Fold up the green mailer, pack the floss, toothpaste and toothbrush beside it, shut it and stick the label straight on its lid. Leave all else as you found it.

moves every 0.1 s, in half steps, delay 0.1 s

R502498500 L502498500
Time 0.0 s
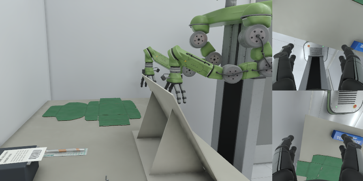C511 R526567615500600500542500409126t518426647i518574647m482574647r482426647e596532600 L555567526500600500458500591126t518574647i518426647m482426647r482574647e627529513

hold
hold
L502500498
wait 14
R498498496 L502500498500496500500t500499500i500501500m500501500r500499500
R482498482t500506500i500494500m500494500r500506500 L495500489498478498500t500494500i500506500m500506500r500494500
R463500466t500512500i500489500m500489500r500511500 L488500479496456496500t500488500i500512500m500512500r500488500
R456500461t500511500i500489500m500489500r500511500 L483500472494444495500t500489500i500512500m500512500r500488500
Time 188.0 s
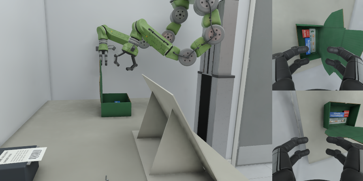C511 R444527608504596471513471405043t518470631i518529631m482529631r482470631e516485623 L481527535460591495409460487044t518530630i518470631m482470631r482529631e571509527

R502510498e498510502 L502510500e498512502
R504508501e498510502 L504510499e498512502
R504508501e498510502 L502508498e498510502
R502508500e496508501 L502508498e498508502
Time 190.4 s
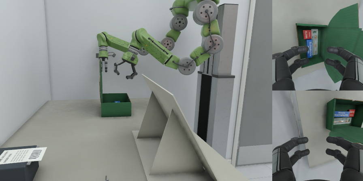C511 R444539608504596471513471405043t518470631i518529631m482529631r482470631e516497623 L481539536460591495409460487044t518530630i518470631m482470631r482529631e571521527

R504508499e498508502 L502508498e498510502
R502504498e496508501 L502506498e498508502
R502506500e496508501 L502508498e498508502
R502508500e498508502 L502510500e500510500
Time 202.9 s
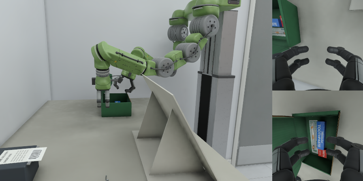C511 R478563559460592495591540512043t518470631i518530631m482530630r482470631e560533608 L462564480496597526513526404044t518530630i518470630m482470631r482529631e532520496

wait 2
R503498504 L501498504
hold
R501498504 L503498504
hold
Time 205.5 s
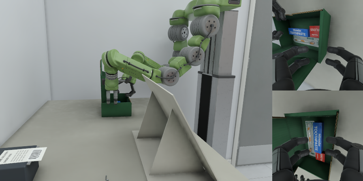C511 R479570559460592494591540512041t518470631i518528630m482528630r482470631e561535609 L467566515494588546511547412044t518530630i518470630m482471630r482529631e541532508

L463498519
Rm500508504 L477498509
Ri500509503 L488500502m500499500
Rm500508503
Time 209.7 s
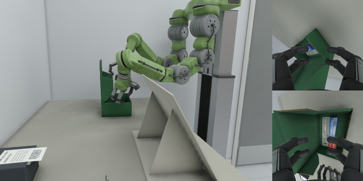C511 R468536553455589495589545511044t518470631i518530630m482530631r482470631e546519596 L482563508492585552436536432044t518530630i518470630m482471630r482529631e555528507

R459386478499500506500 L486476496500550532500
R459390478499500506500 L484474498500550532500
R462404481499500506500 L482472498500550532500
R464422483499500506500e469436478 L480472499500552532500e485486492
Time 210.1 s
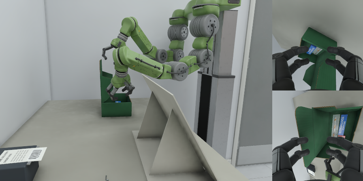C511 R459513548452588495587548511044t518470631i518530630m482530631r482470631e536503589 L479558507492583555410517460044t518530630i518470630m482471630r482529631e551523505

R467444488499500506500 L482474500500544526500
R467460490 L488482500500532518500
R459478490497500504500 L496488501498518512500
R443498488497500506500
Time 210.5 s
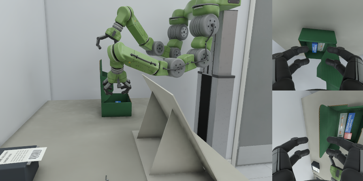C511 R452503545450586495586550510044t518470631i518530630m482530631r482470631e532496586 L475554506494582557401503485044t518530630i518470630m482471630r482529631e547520503

R439512490 L502496502
R448516493499500504500
R466512495499500504500
hold
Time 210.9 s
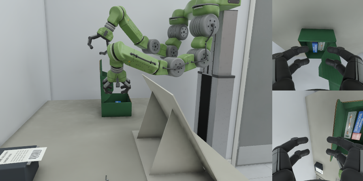C511 R441504543448585494585552510044t518470631i518530630m482530631r482470631e525494584 L475553506493582557401500488044t518530630i518470630m482471630r482529631e547520503

hold
hold
hold
hold
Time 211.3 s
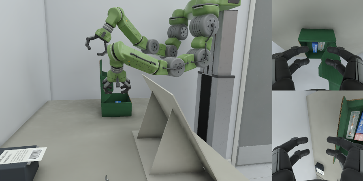C511 R439505542447585494584553510044t518470631i518530630m482530631r482470631e525494583 L475553506493582557401500488044t518530630i518470630m482471630r482529631e548520503

hold
R503512504 L501498504
R509524507
R513530508 L503498506
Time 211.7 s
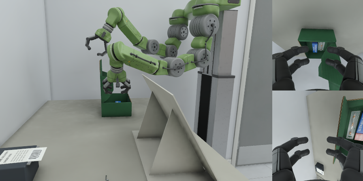C511 R439507542447585494584553510044t518470631i518530630m482530631r482470631e525496584 L475553506493582557401500488044t518530630i518470630m482471630r482529631e548520503

R515524506 L503498506
R519518507498500500500 L503498506
R524512505 L503498506
R526508505
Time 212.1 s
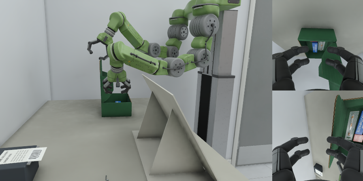C511 R441511543447585494584553510044t518470631i518530630m482530630r482470631e527500585 L475553507493582557401500488044t518530630i518470630m482471630r482529631e548520504

R527510506i500501501 L503498506
R526512505
R526514505i500503502m500503502 L501498506
R522518505
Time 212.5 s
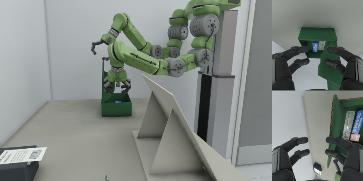C511 R447512544447585493584553509041t518470631i518527629m482527629r482470631e531503587 L476553508493582557401500488044t518530630i518470630m482471630r482529631e548521504

R518520504i500505503m500505502 L501498506
R516524504i500506503m500506503 L501498506
R516528504i500508504m500507503 L501498506
R520532505501500504500m500509504 L499498506
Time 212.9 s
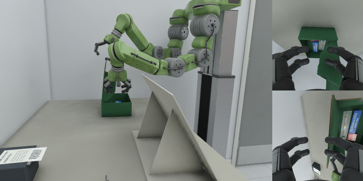C511 R451513544447585493584553509039t518470631i518525628m482525628r482470631e534505587 L476553509493582557401500488044t518530630i518470630m482471630r482529631e548521504

R526536505501500506500i500510505
R531540506501500508500i500511506m500511505 L499500506
R529544506499500510500i500513507m500512506 L499500506
R526550505499500510500i500513507m500513506 L499500506
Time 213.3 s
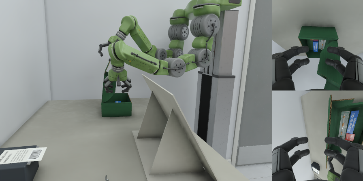C511 R457515545444583493582556509039t518470631i518525628m482525628r482470631e538509589 L476553510493582557401500488044t518530630i518470630m482471630r482529631e548521505

R520548505499500508500i500510504 L499498506
R506544503500500498500i500506502
R490538501502500486500i500503501m500502500 L503496506
R472528498503500478500i500500499m500500499
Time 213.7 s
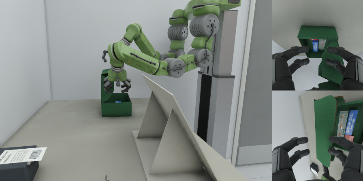C511 R460524545443582493581558509051t518470631i518537634m482537634r482470631e543516591 L476553511493582557401500488044t518530630i518470630m482471630r482529631e548521505

R462524497504500470500i500498499m500498499 L501498504
R462520497505500462500i500497499m500496499 L501500504
R472522500504500454500i500497499m500496499 L501500506
R484526500505498448500i500496499m500496499 L503498506
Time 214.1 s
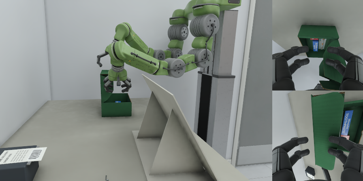C511 R454529545460592496591540510049t518470631i518535632m482535632r482470631e533508588 L476553511493582557401500488044t518530630i518470630m482471630r482529631e548521505

R494528503505498446500m500497499 L503498506
R501530504504500456500i500497500m500497499 L503498506
R509532505503500476500m500498500
R516532504499500508500 L503498506
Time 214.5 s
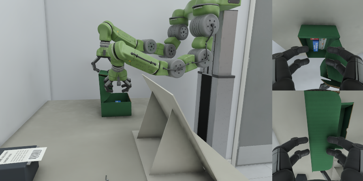C511 R453535544498600500599502511045t518470631i518531630m482530630r482470631e518492584 L476553512493582557401500488044t518530630i518470630m482471630r482529631e549522506

R520528505495500534500
R520518505496500530500i500499501 L503496504500502500500
R512506504498500514500
L500498502
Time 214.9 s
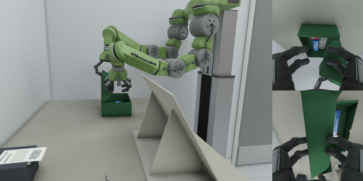C511 R456539545484599498598516511043t518470631i518529630m482529630r482470631e526503587 L476552513493582557401500488044t518530630i518470630m482471630r482529631e549522506

hold
hold
R502502502
Rm500501501
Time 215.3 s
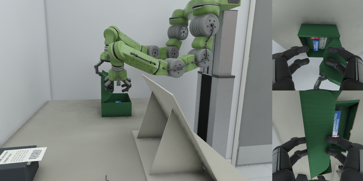C511 R455540545484599498598516511043t518470631i518529630m482529630r482470631e526503587 L476553513494582557401500489044t518530630i518470630m482471630r482529631e549521506

Ri500501501
Rm500501500
L504498503
hold
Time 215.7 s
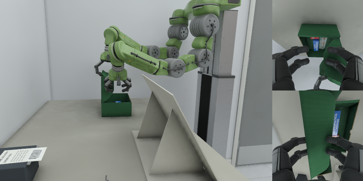C511 R455540545484599498598516511043t518470631i518529630m482530631r482470631e526503587 L476552513494582557401500489044t518530630i518470630m482471630r482529631e549521506

Ri500501501
Ri500502501
hold
R512502504 L501498504
R529506506 L501500506
R539510507499500504500 L505504509
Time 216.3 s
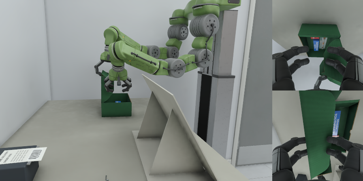C511 R456540545484599498598517511044t518470631i518530630m482530631r482470631e527504587 L476552513494582557401500489044t518530630i518470630m482471630r482529631e549521506

R539516507499500506500 L513508508
R531520506499500508500 L520512505
R527520506499500506500r500501500 L522514503r500501500
R525518505499500506500 L518514502
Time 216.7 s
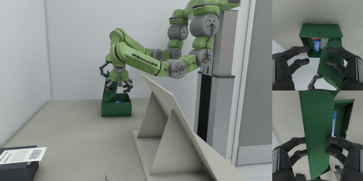C511 R463543546480598497597520511045t518470631i518531631m482530630r482470631e535510590 L479554514493582557401500489044t518530630i518470630m482471630r482529631e552524507

R524518505499500506500t500501500i500500501 L516514504
R522518505m500499501 L514514504
R522516505499500504500 L516514504
R522518503499500506500i500499500m500499500 L514514504
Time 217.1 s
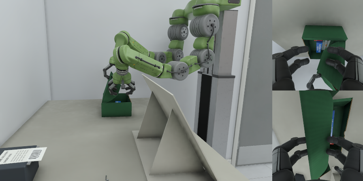C511 R467545546477597497597523511045t518470631i518531631m482530630r482470631e538514591 L481557514494582557401500489044t518530630i518470630m482471630r482530631e554525508

R522520503499500508500 L516516504
R524522505499500510500 L516520504
R526524505498500512500 L516522502
R522520505499500510500i500498499r500502499 L514518502
